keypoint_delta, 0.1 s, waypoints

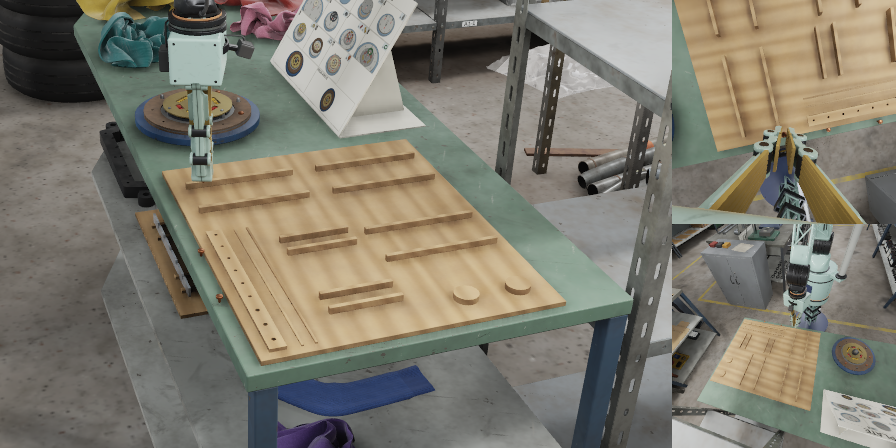R -189 816 1599, 1 100 -2, 2 -2 -100, 9. Base. Camera 919, 2 50 87, 100 -4 0

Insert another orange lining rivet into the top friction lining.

R474497571497499497497500514 B500500500
